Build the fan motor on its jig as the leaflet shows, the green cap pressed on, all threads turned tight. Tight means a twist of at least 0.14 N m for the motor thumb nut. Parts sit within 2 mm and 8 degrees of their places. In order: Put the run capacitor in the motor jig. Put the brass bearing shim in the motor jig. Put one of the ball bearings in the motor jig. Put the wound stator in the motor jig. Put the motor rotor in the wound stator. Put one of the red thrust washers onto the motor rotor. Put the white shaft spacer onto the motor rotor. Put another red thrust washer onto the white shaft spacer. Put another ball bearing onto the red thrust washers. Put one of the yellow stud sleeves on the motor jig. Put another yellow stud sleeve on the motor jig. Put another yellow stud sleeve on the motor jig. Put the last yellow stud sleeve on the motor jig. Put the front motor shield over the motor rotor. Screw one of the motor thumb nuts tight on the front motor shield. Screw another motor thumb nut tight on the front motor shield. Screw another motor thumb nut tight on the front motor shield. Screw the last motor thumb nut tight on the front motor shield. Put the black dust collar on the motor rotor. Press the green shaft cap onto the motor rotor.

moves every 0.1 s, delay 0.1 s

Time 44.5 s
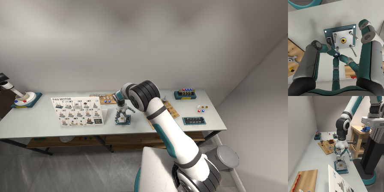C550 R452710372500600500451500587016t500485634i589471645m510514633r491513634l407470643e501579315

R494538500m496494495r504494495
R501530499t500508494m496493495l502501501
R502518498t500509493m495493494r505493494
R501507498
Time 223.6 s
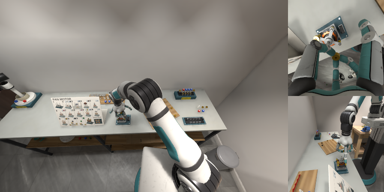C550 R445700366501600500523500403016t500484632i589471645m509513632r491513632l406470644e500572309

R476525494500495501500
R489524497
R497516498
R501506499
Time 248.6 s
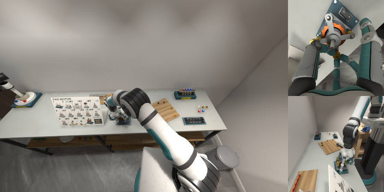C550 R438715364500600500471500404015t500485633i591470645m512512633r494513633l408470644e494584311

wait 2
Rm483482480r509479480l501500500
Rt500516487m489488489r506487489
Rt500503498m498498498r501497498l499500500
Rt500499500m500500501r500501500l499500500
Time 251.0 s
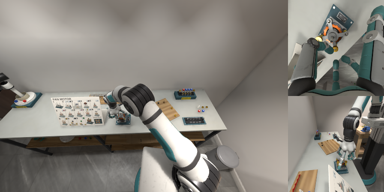C550 R442702365500600501470501405030t500477633i610464632m513519632r486519632l387463629e498575309

R551502515500512500500i503499497
R553508515500515500500
R553508514500517500500
R554508514500519499500i504499496
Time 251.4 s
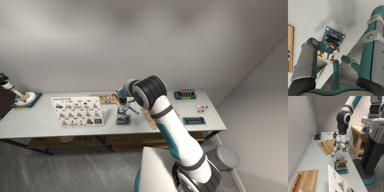C550 R462701371500600500454499411030t500477632i610464632m513519632r486519632l387463629e508568312

R554509514500520499500
R553509515500521500500
R553508515501523500500i503499497
R554508515501524499500
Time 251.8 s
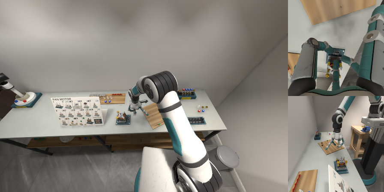C550 R485705378499600499430499429030t500477632i611464631m513519632r486519632l387463629e518567317

R553508515500524499500
R553509514500524500500
R553509514500524500500
R554509514500524499500
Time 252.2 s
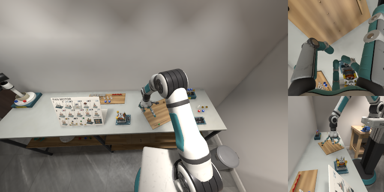C550 R508709385499600500409499459030t500477632i612464630m513519632r486519632l387463629e529568323

R553508515500524499500
R553508515501524499500
R553509515501523500500
R553509515500522500500
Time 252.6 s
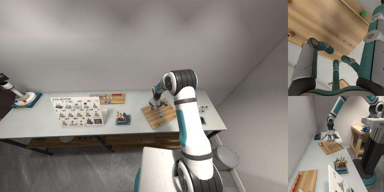C550 R531714392500600500400500494030t500477632i612464630m513519632r486519632l387463629e541572328

R553509514500521499500
R553508515501519499500
R553508515501518500500
R553510514500517500500
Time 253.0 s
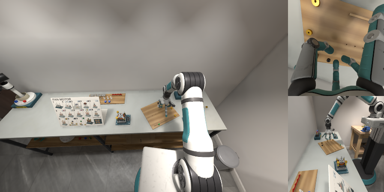C550 R554718399500600500403500526030t500477632i612464630m513519632r486519632l387463629e553578332

R550514513500514500500
R540521511500510499500
R528525507501507499500
R513522503
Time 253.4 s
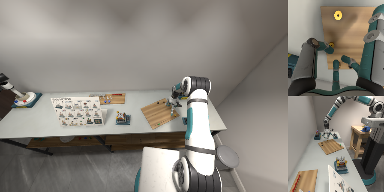C550 R574725406500600499411500546030t500477632i612464630m513519632r486519632l387463629e564588336

R504514500
R500506499
R500501499500500500500
hold
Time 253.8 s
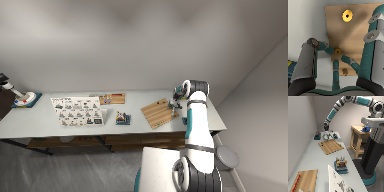C550 R578732407500600500412500548030t500477632i612464630m513519632r486519632l387463629e566594338

hold
hold
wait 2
R498507498
R496515497
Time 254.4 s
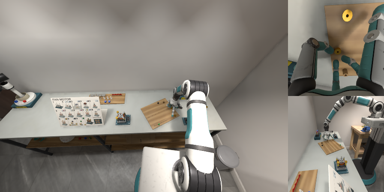C550 R578732407500600500412500548030t500477632i612464630m513519632r486519632l387463629e566594338

R497515497
R499508499
R500503499
hold
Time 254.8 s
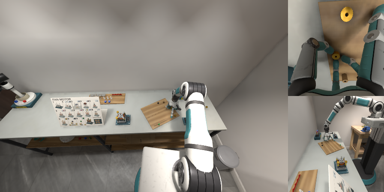C550 R576738406500600500412500548030t500477632i612464630m513519632r486519632l387463629e565598339

hold
R501500499t500502500i501500499m499499500r501499500
Rt500505500m497496500r503496500
hold
Rt500505500i502499498m497496500r503496500
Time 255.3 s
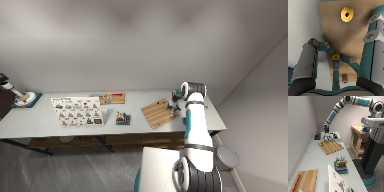C550 R576738406500600500412500548025t500480633i611464631m512517632r488517633l387463629e565599339

Rt500505500m497496500r503496500
Rm497496500r503496500
Rt500500499m500499500r500499500
Rt500502498i500500499m499498498r501498498l501500501
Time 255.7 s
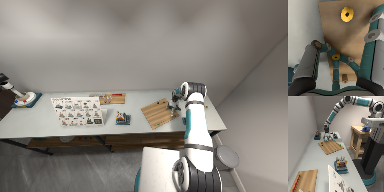C550 R576738406500600500412500548017t500484633i612464630m510514633r490514633l387463629e565599339

Rt500505496i497501503m498496496r503497496l504501503
R500496499t500507495i494502506m496495495r504495495l506502505
R500489499i493502506r503496496l506502505
R497483498i493502505r503495497l506502505
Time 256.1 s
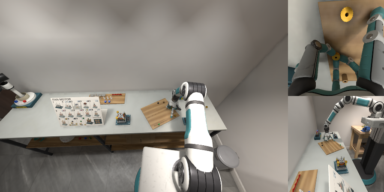C550 R576737406500600500412500548016t500484632i608465634m510513632r491513632l392465633e565598339

R483479495500503500500t500506496i494502505m497495497l506502505
R468476492500505500500i495502503l506502505
R456478490500507500500i495502504l506502504
R451482489500508500500l506502504
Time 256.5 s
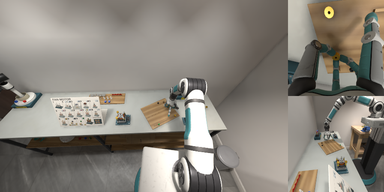C550 R567728404500600500415500553016t500484632i600467639m510513632r491513632l398467638e561590337

R450485489500509500500i496501503l504501502
R451485490500511500500i500500499l504502503
R451485489500512501500
R451485488500512501500l504501502
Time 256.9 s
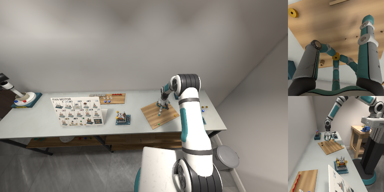C550 R545722400501600500424500565016t500484632i597469642m510513632r491513632l403469642e549581334

R451484489499512501500l501500500
R451484489499513500500
R451485489500513500500l501500500
R451485489500513501500l503501501
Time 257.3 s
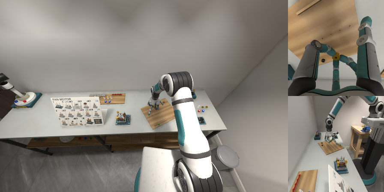C550 R523716395501600500438501579016t500484632i595469643m510513632r491513632l405469643e538576330

R451484489500513501500
R451484489500513501500l504501502
R451484489500513500500
R451485488500513500500
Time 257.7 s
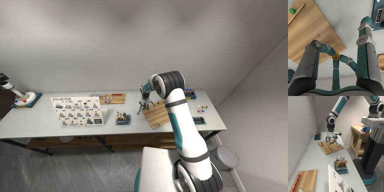C550 R501709391500600500455500589016t500484632i595469643m510513632r491513632l409470644e527572325

R451485489500512501500
R451484489500512501500
R451484489500511501500
R451486488500510500500
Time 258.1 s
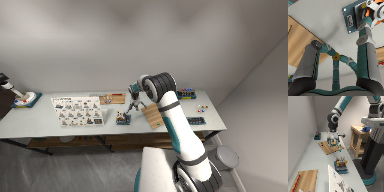C550 R479703386500600500472500596016t500484632i595469643m510513632r491513632l411471645e517571320

R451490489500509500500
R452497489500507501500
R462511491500505501500
R474523494500503501500
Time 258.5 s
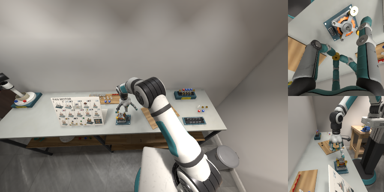C550 R457702381500600500485500599016t500484632i595469643m510513632r491513632l411471645e506576317

R488523496
R497516498
R501507499
hold
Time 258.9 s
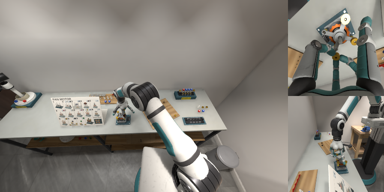C550 R453710380500600500486500599016t500484632i595469643m510513632r491513632l411471645e503582318

hold
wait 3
R502502499
R502505499
R502506499
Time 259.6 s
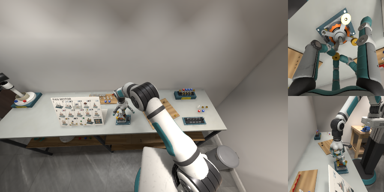C550 R453710381500600500486500599016t500484632i595469643m510513632r491513632l411471645e503583318

R501505499
R501504498
R501504498
R501505499
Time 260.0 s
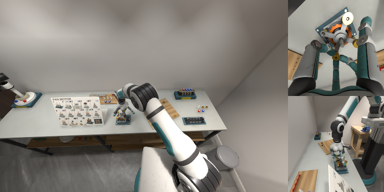C550 R454713380500600500486500599016t500484632i595469643m510513632r491513632l411471645e502584319

R501505499
R501503499
hold
hold
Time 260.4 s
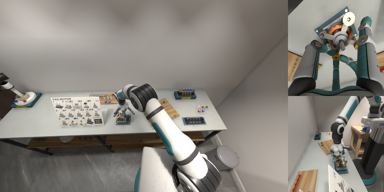C550 R454715380500600500486500599016t500484632i595469643m510513632r491513632l411471645e502586319

R500499499t500503498i503499498m498498498r501497498
R500498499t500500501i501500500m500499500r500499500
Rt500499500m500501500r500501500
Rm501501500r500501500
Rt500499499r499501500
Rm501501500r499501500l498500499
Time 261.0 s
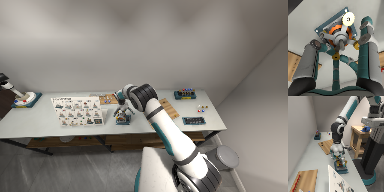C550 R453715380500600500486500599019t500482632i595469643m511514632r490514632l411471645e502586319

R500498499t500497500i503499498m502503500r498503500l496499498
R500497498500497500500t500497500m502502500
R501497498500483500500r499502500
R501498499500467500500i508497494m500501500r499501500l489496493
R501499499501460500500i509497493l486495491
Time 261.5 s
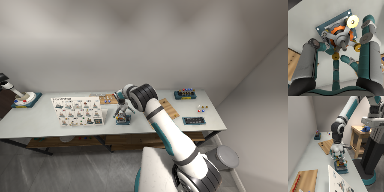C550 R453715380500600500469500595025t500479632i598468641m513516632r488517632l407470644e502586319

R501499500501459500500i512496491l486495490
R503499507500458500500i508497493l490497493
R503498514500461500500l493498494
R497498515500476500500i503499497l495499496
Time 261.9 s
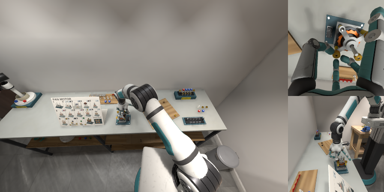C550 R454715383500600500419500559026t500479632i610465632m512517632r488517632l392464633e502586320

R492498512i502499498
R492498502500501500500l496499496
R496498494500505500500
R502498492501514500500
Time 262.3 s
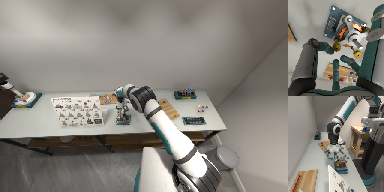C550 R451714386500600500413500549026t500479632i612464630m512517632r488517632l390464632e501591321

R506499491500522500500l498499498
R505499490500526500500
R502499490500527500500t500499501
R498499490500527500500l497499497
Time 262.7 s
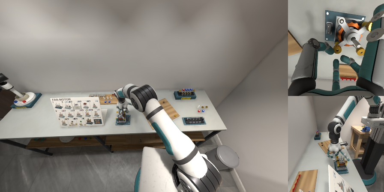C550 R453714384500600500432500573026t500479632i612464630m512517632r488517632l390464632e501588320

R494499491500528500500
R494500496500528500500t500503499
R496499499500526500500t500504498l497499497
R497499496501517500500t500505498
